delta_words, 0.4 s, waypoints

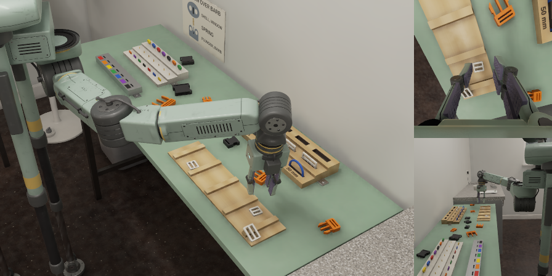R 132 819 897, -4 98 18, 97 0 24, 38. Base. Camera 901, 0 60 80, 100 0 0

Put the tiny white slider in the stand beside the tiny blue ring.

R left 8 down 26 near 12 tipnear 10 ccw 11 tipright 3 B500500500
